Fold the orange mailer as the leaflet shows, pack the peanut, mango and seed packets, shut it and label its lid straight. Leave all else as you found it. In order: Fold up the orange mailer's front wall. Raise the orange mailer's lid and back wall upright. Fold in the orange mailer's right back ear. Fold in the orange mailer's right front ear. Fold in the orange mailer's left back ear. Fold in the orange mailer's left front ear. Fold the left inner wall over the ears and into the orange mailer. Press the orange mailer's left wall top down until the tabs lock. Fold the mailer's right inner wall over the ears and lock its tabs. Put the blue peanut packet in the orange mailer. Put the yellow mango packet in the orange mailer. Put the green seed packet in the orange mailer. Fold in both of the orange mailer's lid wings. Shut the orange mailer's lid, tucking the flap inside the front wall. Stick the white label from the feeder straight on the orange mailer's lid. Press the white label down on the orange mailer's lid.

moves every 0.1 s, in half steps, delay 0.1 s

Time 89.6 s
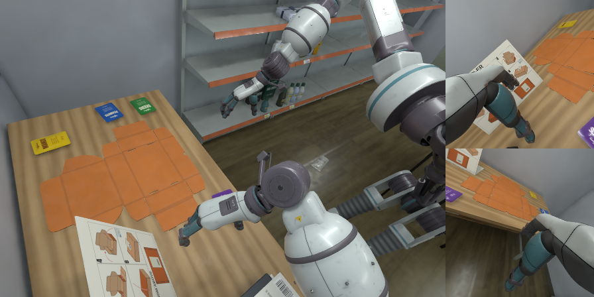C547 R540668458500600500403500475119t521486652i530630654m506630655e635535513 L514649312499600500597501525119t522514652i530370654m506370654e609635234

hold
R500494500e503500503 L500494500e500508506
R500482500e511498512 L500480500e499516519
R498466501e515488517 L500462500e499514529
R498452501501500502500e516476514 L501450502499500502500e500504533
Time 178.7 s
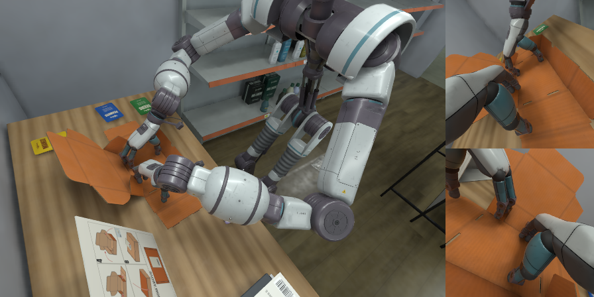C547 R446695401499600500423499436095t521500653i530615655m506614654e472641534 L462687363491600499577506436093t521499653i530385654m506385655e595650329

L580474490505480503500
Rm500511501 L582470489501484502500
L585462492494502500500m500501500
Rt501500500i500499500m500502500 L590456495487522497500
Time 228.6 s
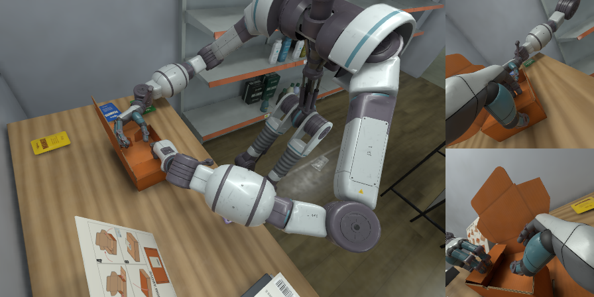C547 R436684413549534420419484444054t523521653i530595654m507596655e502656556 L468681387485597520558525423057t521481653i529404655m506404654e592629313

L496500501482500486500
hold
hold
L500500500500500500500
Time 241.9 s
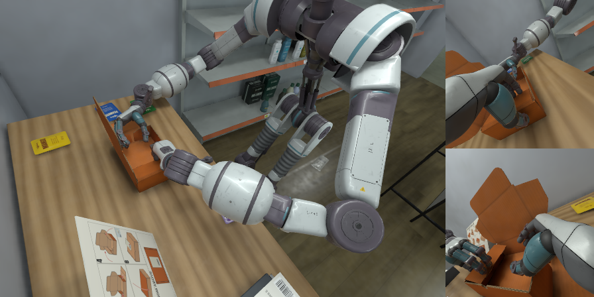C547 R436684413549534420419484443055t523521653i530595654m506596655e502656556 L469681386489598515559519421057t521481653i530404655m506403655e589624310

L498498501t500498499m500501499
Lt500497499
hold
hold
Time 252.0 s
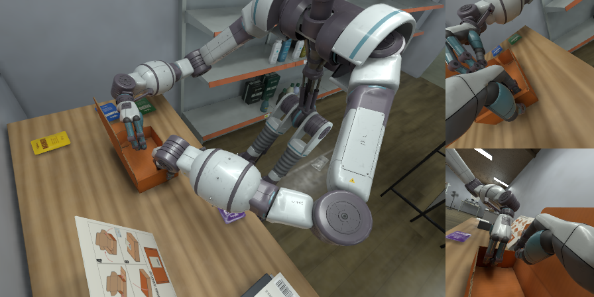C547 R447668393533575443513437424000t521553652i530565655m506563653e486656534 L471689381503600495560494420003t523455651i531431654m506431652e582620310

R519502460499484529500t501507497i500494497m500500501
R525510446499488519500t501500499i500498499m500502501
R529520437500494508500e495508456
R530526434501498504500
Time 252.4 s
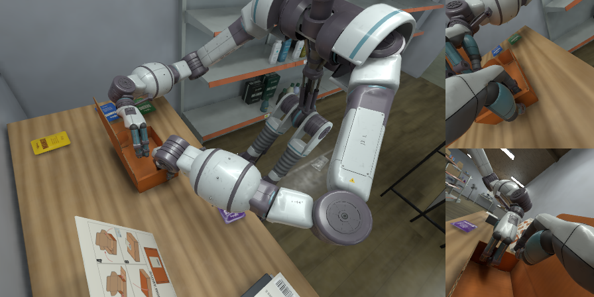C547 R452669384525580446532440427000t521551652i530565655m506564654e483656526 L471689381503600495560494420003t523455651i531431653m506431652e582620310

R528528439i500498499
R521530455
R513532472
R505528486
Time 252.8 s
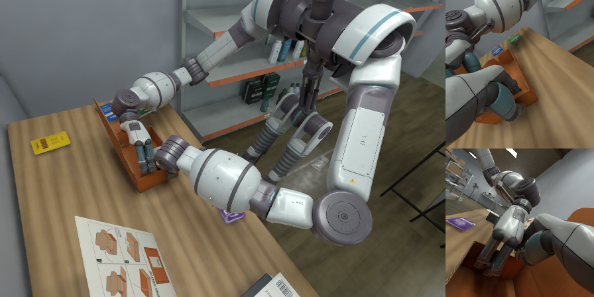C547 R457675373525581446533441426000t521551652i530565655m506565654e484658517 L471689381503600495560494420003t523455651i531431654m506431652e582620310

R501522496
R499520498t501505499i500494499m500499500
R501524496i500494499
R500526494
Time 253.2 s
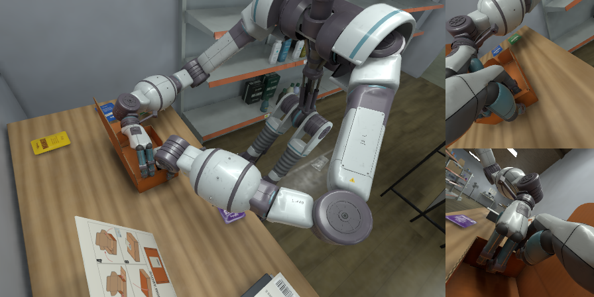C547 R458678372524580446533441427000t520554651i531566655m506566654e485660516 L471689380503600494560494420004t523455652i531432653m506431652e583620310

R500530494
R501536496
R500540494501500498500i499494498
Rt501500500
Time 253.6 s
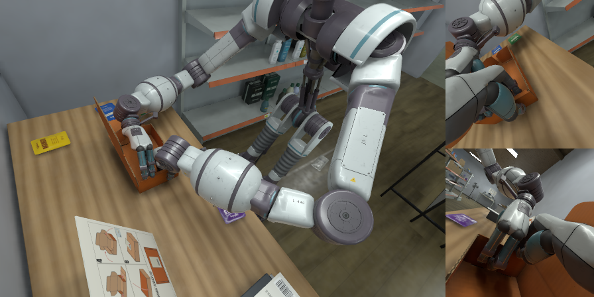C547 R458679372524580445533440427000t520556651i531566656m505569656e486660515 L472689380503600494560494420004t522455652i531432653m506431652e583620310

Rt501499500i499493498
Rt501500501i499492497
L498516499
hold
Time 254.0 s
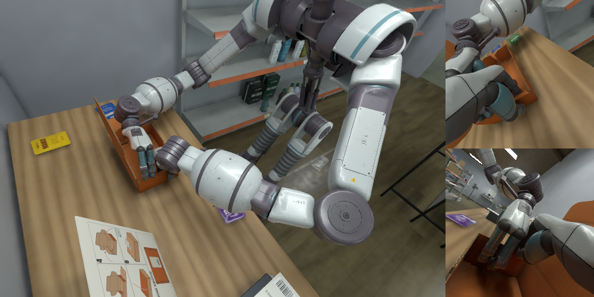C547 R458680372524579444533439428000t520557651i530567656m505571656e487661515 L472689380503600494560494420004t522456652i530432653m506431652e583620310

hold
R499524496 L496512501t502482494i499511496m500503499
R499512496 L494508502t500494499i500504499m500501500
R497500497 L495504503t500501500i500499500m500499500
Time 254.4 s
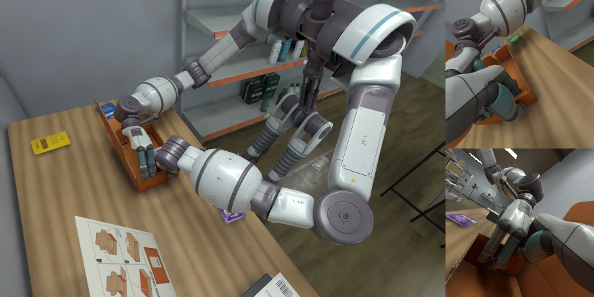C547 R458679372524580445533440428000t520557651i530567656m505570656e486661515 L471689380504600494560493420005t522457652i530432654m506431652e582620310

R498490499 L495502503
R492478510 L496500501t500499499i500498500m500498500
R487468522t502501500i500498499m500498499e485480522 Lt500499499i500499500
R483464531 Lt500501499i500498500m500497500
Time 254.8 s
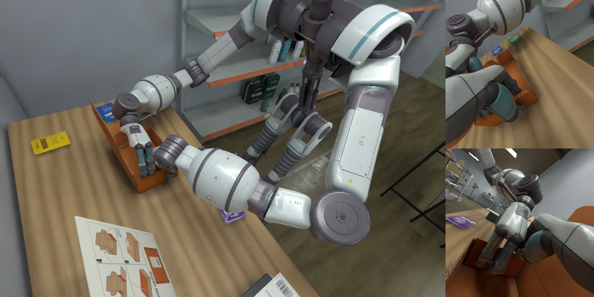C547 R457676373525580446533440427000t520554652i530564655m506566655e485660516 L471689381504600494560493420010t522459652i531429654m506429652e582620310

R485468531i500497499 Lt500506500i500491500m500493501
R492482518t502503499i499495498 Lt499510501i500486500m500489502
Rt503504499 Lt499510501i499486500m500491502
Lt499505501m500493501
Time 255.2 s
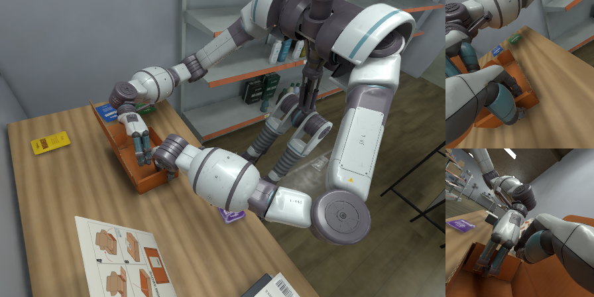C547 R454670378525580446533440427000t519554652i530565655m505566655e482656521 L471688381504600494560493420028t522467653i531418654m506420654e582620311

Lt500500501i499499500m499495500
Rt502499500i500498499m500500499 Lt500498500i500503500m499497500
Li500503501
hold
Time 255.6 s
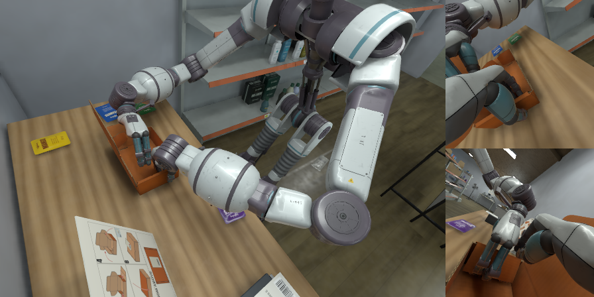C547 R454670378525580446533440427000t519553652i530565655m505566654e482656521 L471689381504600494560493420034t521469653i530415654m505414654e582620310

Rt502501500m500499500 Lm500501500
R500504500 L502504499i500502500m500502500
R500506500
Ri500498499 L502504501
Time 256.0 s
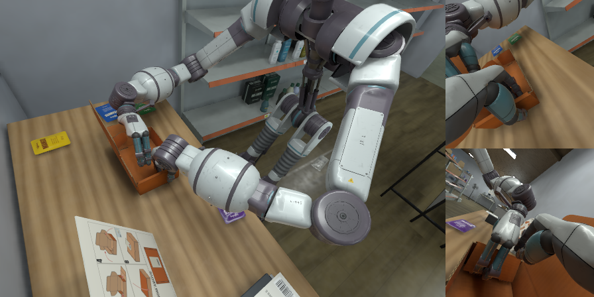C547 R454670378525580446533440427000t519553652i530565655m505566654e483656521 L471689381504600494560493420033t521468653i530416655m505415654e582620310

hold
Rt502500499
Ri500498500
R501502498t502498500i501500500m500501500 L501502498502500501500t500497500m500503500
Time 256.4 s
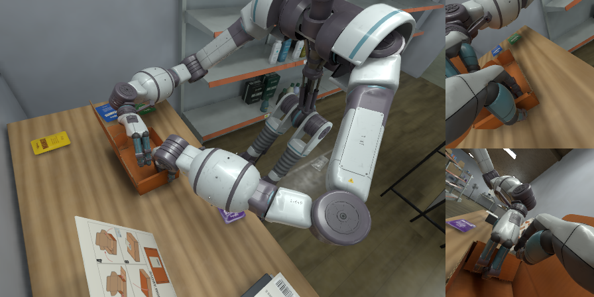C547 R454671378525580446533440427000t519553652i530565654m505566654e483657521 L471689381504600494560493420032t521468653i530416655m505416654e582620310

R501506496502500501500t502490501i501509501m500508500 L505502495507500504500t500496500i500501500m500505500
R501508496505500503500t501481501i501517501m500515500 L506502490510500508500t500496500
R501508496t501481501i500518500m500517500 L508502490513500509500t500496499i500505499m501501499
R502508493502498501500 L506502492513500509500t501487496i500511497m501504498
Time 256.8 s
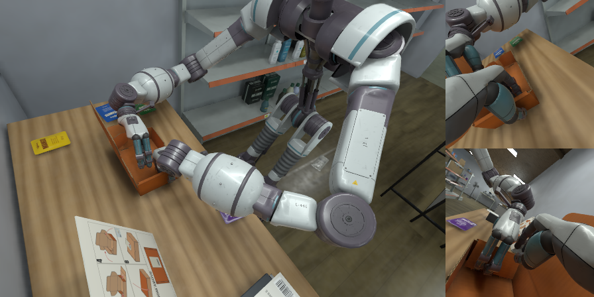C547 R454672377524582447533442426017t520539653i531577656m505576654e482656520 L471689380500600500560500420027t521466653i529417655m505418655e585621310

R502510493504498501500i499505499 L506502492510500508500t502477493i500516495m501507497
R500508494504500501500 L504500491510500508500t503477493i500515495
R499508496504500501500 L506502490513498509500t502483494i500514495m500506498
R501508496503500503500t500501500i499500500 L506504490513498509500t502488496i500514495m500505499
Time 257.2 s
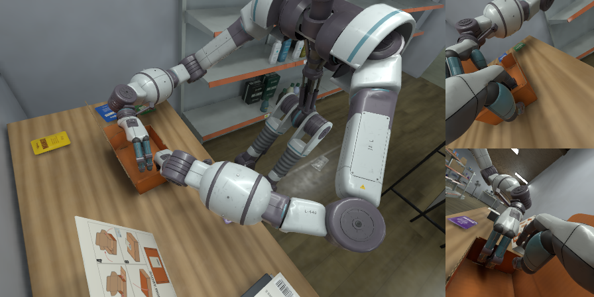C547 R454674376524583450534445424034t521531653i530585654m505585654e481656519 L473689378493599509560512421004t522450649i530426653m506425652e593624309

R500508494503500503500 L506502490511500510500m500505499e526506497
R500508494504500501500 L506500492511500510500t502488496i499515495m500506498
R501508496504500501500 L506502492512500507500t502487496i499515495m500506498
R501508496504500501500 L506504492510500506500i499515495m500507498
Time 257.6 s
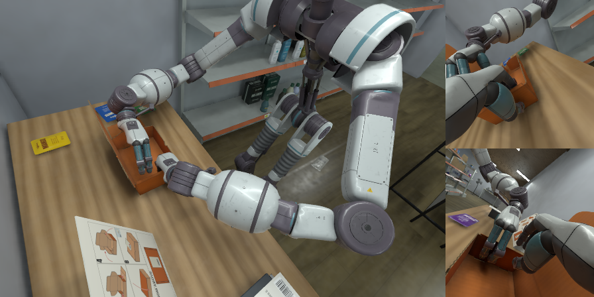C547 R454675375523585452535447423033t521532653i530585654m505585654e480655518 L474689377487598516559520422004t522451649i530427653m506425653e598625309

R501508496504498501500 Lt502486495i499516494m500508497
R501506496502498501500
R501504498501500502500
L499502502497500497500
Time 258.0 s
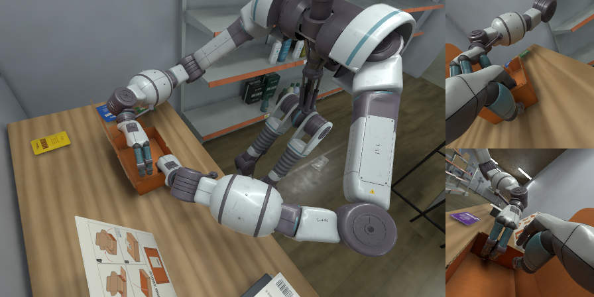C547 R455676374522586454536449422033t521532653i530585654m505585654e480655516 L474689376485597519559524423004t521451650i529428653m506426653e600626309

L497502505492500494500
L497502505487500491500t503485495m501509496
L497502505485500489500
L497502505486500487500
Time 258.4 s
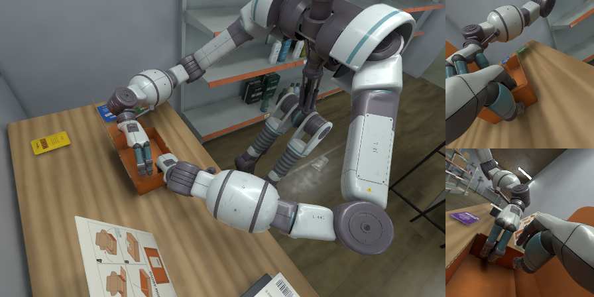C547 R455676374522586454536449422033t521532653i530585654m505585654e480655517 L474690376490599512560516421004t521451650i529428653m506427653e597625309

L495504505486500487500
L495506503484500488500
L497508503484500488500e465482501
L497512503484500488500e465484501
